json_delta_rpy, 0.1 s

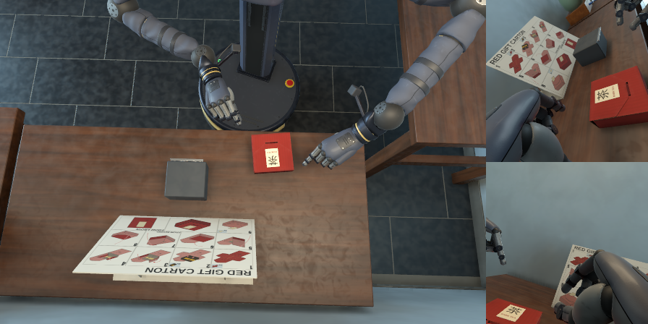R 439 103 132, 47 69 -55, 62 18 76, 6, tips 15 32 124, 16 62 125, 7 43 74, -10 41 66, -21 39 59. L 460 364 125, 16 -14 -98, -73 65 -21, 64, tips 15 7 124, 15 -100 125, 7 -44 74, -10 -40 66, -22 -39 60. Camera 777 234 1075, -23 -8 -97, -33 94 0

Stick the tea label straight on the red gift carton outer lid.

{}
